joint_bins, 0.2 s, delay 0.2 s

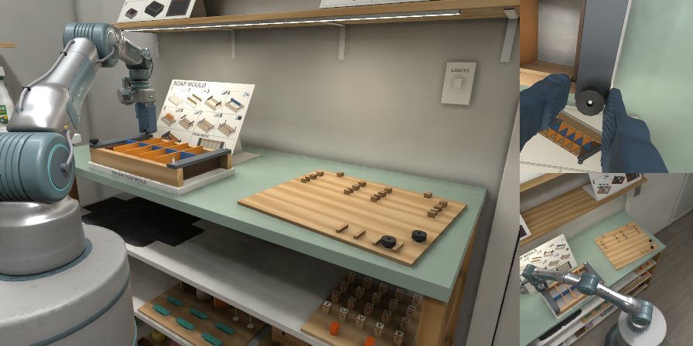R joints -22 53 48 0 78 43, 706 272 99, 1 0 -100, 35 94 0, 38. Torso joints 104. Base. Camera -398 -600 359, 89 34 -30, 35 -94 1

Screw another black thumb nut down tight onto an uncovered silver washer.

128 123 138 128 123 44 108 128 128 128 128
